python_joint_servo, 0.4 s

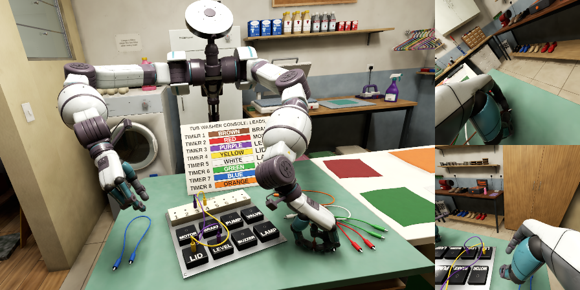R joints 117 56 -116 85 107 -26 31, 848 -299 169, 0 50 -86, 100 -1 -1, 17, tips 22 32 153, 23 84 154, 8 55 93. L joints 103 11 -118 48 68 -76 113, 943 176 2, 1 0 -100, -41 -91 -1, 0, tips 24 -43 133, 27 -70 135, 9 -56 79. Torso joints 511. Base. Camera 1442 -127 536, -93 8 -35, 11 99 -7
right.servo_j([2.036, 0.973, -2.017, 1.483, 1.869, -0.457, 0.533])
right.gripper.move(0.017)
right.move_thumb(0.022, 0.032, 0.153)
right.move_index(0.023, 0.084, 0.154)
right.move_middle(0.008, 0.055, 0.093)
left.servo_j([1.804, 0.199, -2.060, 0.832, 1.194, -1.324, 1.971])
left.gripper.move(0.000)
left.move_thumb(0.024, -0.043, 0.133)
left.move_index(0.027, -0.070, 0.135)
left.move_middle(0.009, -0.056, 0.079)
torso.move(0.511)
base.move(0.000, 0.000, 0.000)

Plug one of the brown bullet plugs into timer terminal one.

right.servo_j([2.031, 0.972, -2.017, 1.481, 1.871, -0.456, 0.530])
right.move_middle(0.008, 0.054, 0.093)
left.servo_j([1.873, 0.226, -2.054, 0.892, 1.202, -1.329, 1.871])
left.gripper.move(0.001)
left.move_thumb(0.025, -0.050, 0.131)
left.move_index(0.029, -0.063, 0.132)
torso.move(0.512)
